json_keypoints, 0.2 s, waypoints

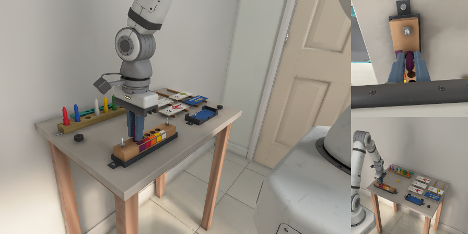R 503 167 820, 1 1 -100, 99 13 1, 15. Base. Camera 104 443 1090, 62 -67 -41, -70 -71 7
{"arm": {"points": [501.7, 166.1, 940.3, 485.2, 164.8, 820.1, 520.0, 169.3, 820.4]}, "base": [0.0, 0.0, 0.000]}

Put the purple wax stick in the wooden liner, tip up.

{"arm": {"points": [501.7, 166.0, 940.2, 480.4, 164.0, 820.0, 524.8, 169.7, 820.4]}, "base": [0.3, 0.0, 0.000]}
